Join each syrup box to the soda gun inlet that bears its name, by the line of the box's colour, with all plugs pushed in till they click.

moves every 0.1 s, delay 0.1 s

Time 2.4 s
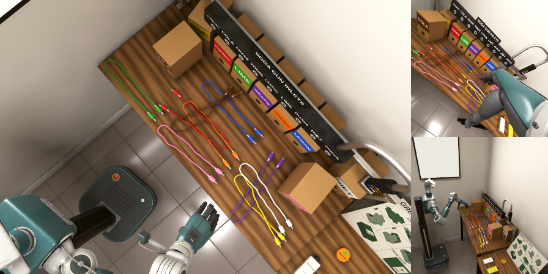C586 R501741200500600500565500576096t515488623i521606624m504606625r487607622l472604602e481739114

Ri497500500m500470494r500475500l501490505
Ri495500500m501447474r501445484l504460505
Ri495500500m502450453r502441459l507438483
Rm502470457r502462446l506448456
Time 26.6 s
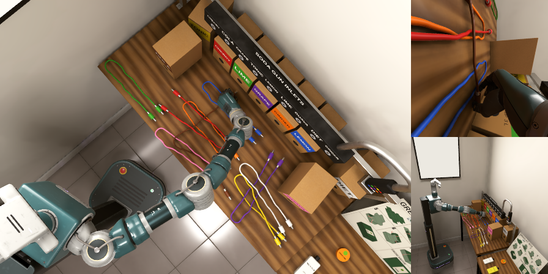C586 R537835316531573560411499546015t514525624i515568625m506543574r490540566l479539560e503759221

R494477489
R491479486t499501500
R493487490t498501500i499499499
hold
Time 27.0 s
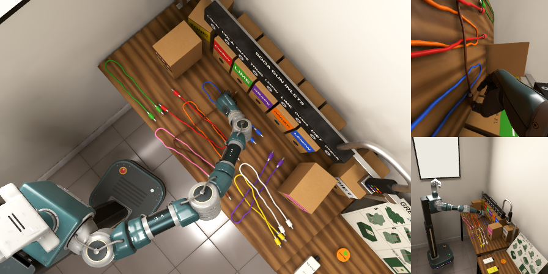C586 R535828311531573560411500547016t516525624i516569626m506543574r490540566l479539560e508749212

hold
hold
R498499499
hold
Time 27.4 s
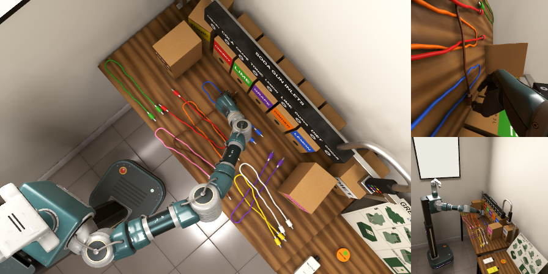C586 R535828312531574560411499546015t515525624i515568625m506543574r490540566l479539560e508749212

hold
hold
R500500501500504500500
R501501503499508500500
R502502504499511500500
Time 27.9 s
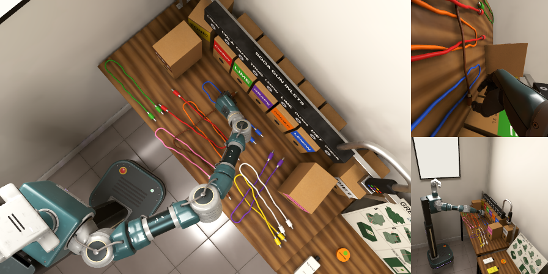C586 R535828312533574559413499549015t515525624i515568625m506543574r490540566l479539560e508749212

R501502505500512500500
R502503506500512500500
R503503506500513500500
R503504506499513500500
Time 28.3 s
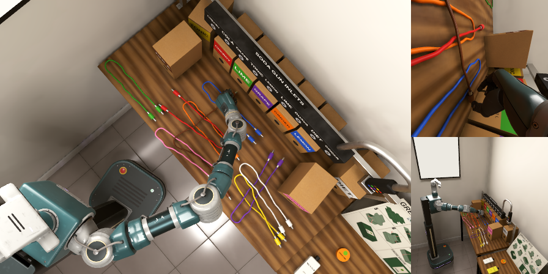C586 R537829313541574553421500561015t515525624i515568625m506543574r490540566l479539560e508748212

R502505505499512500500
R500509504500508500500
R500513502500505500500
R499510500
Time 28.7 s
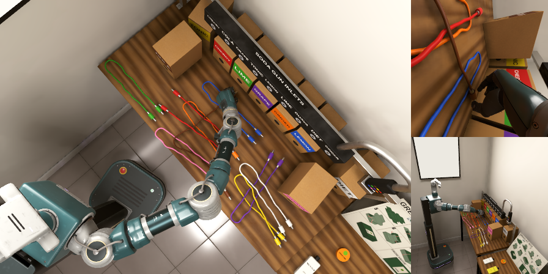C586 R538832316548575545432500573015t515525624i515568625m506543574r490540566l479539560e507749214

R499504500500501500500
hold
hold
hold
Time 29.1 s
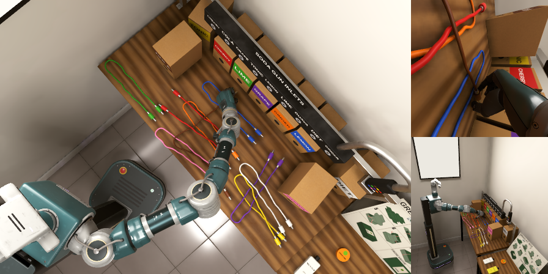C586 R539835316549575544433500575015t515526624i515568625m506543574r490540566l479539560e507751215

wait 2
Rt500504500i500496500
hold
Rt500504500
Rt500504500i500496500
Rt500504500i500496500
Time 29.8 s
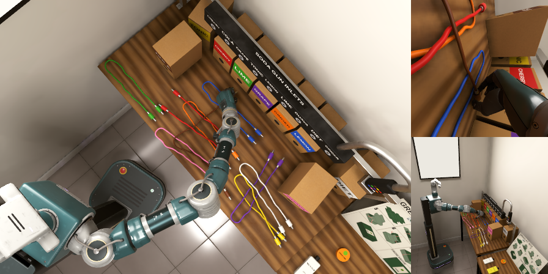C586 R539835316549575544433500574010t515529624i515565625m506543574r490540566l479539560e507751215

Rt500504500
Rt500504500i500501500
Rt501512496i502488496m500500499r500500499l500500499
Rt503524490i505475489m500500497r500500497l500500497
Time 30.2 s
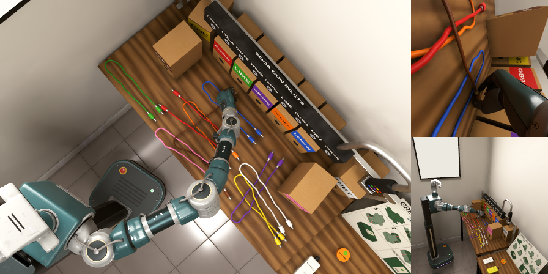C586 R539835316549575544433500574006t515532625i515563626m506543574r490540566l479539560e507751215

Rt504533484i507465483l501500497
Ri507467483m500500497r500500497
Rm500500497r500500497l501501498
R496493500t504532484m500500497l501500498
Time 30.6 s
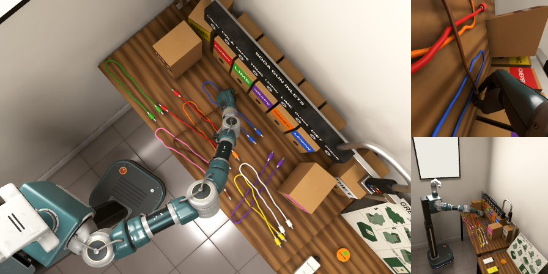C586 R539835316549575544433500574002t515535624i516560625m506543571r490540563l479540557e507751215

R492482500m500500497r500500497l500500498
R480473503501500499500m500500497l500500498
R464471506m500500497r500501497l500500498
R450474508500501499500
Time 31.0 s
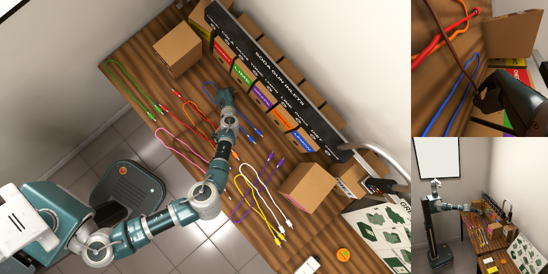C586 R536829316550574545433500574002t515535624i516561625m506543568r490540560l479540554e508746213

R444478509500501499500m500500497r500501498l500501498
R442483506
R442485502501501499500
R441487498m500501499r500501499l500501499
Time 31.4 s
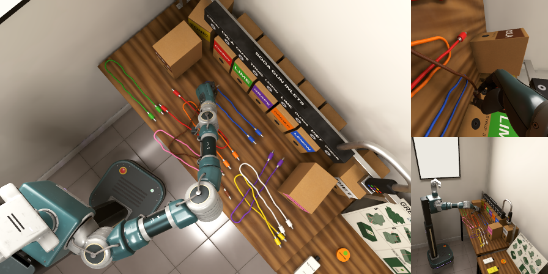C586 R512819320551573545434500575002t515535624i516561625m507544564r490541557l478541552e506733215

R440489494
R440492492500500499500
R440493492r499501499
R441493497501500499500
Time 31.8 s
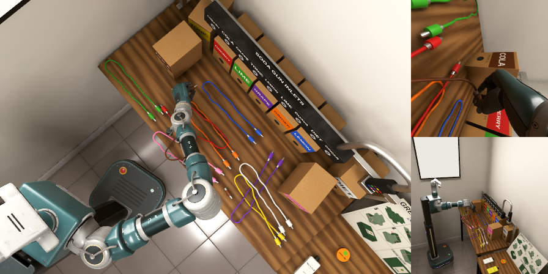C586 R489815318552572545435500576003t515535624i516561625m507544563r490542556l478542551e504729218

R442493505501501499500
R444494516e477499536
R447494527500500499500e470498542
R453495536501500499500e466500542
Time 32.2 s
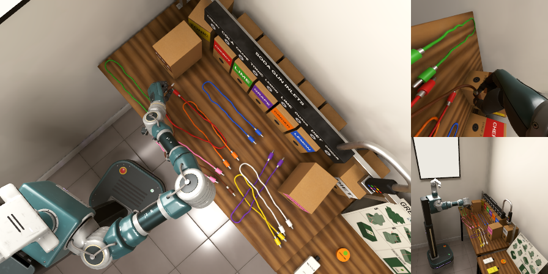C586 R469813320553571545435500576003t514535624i516560625m507544563r489543556l478542551e499729227

R458499539e467509538
R469504534501501499500e477521527
R483510523e490530514
R495511512e499528504
